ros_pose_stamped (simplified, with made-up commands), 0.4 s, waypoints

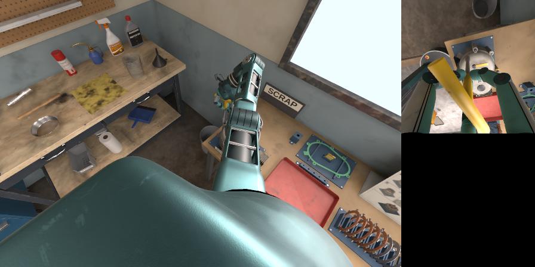R 531 338 283, -1 -1 -100, 73 -68 0, 7, tips 0 -13 150, 10 6 150, -10 6 149. Base. Camera 90 49 899, 35 37 -86, 72 -70 -1
pose: {position: {x: 0.5314, y: 0.3381, z: 0.2827}, orientation: {x: 0.917, y: 0.399, z: -0.005, w: 0.001}}
gripper: {position: 0.0072}
thumb: {thumb_x: 0.0000, thumb_y: -0.0130, thumb_z: 0.1499}
index: {index_x: 0.0099, index_y: 0.0057, index_z: 0.1495}
middle: {middle_x: -0.0098, middle_y: 0.0057, middle_z: 0.1494}
base: {forward: 0.0000, left: 0.0000, turn_left: 0.000}

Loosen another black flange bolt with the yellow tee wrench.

pose: {position: {x: 0.5233, y: 0.3383, z: 0.2880}, orientation: {x: 0.917, y: 0.399, z: 0.000, w: 0.003}}
gripper: {position: 0.0276}
thumb: {thumb_x: 0.0000, thumb_y: 0.0150, thumb_z: 0.1309}
index: {index_x: -0.0226, index_y: -0.0130, index_z: 0.1199}
middle: {middle_x: 0.0212, middle_y: -0.0133, middle_z: 0.1214}
base: {forward: -0.0507, left: 0.0000, turn_left: 0.000}
